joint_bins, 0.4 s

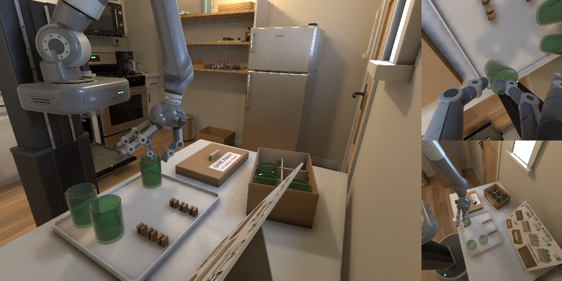R joints -29 31 -18 137 -8 30 136, 357 17 105, -17 -21 -96, -62 -74 27, 14, tips 0 -19 176, 30 124 158, 0 18 178, -30 124 157. Torso joints 862. Base. Camera 729 -565 421, -30 88 -36, 94 33 1

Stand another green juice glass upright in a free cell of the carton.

128 129 128 127 128 127 128 14 128 132 128 128 127 128 128 126 128 128 128 128 128 128 128 128
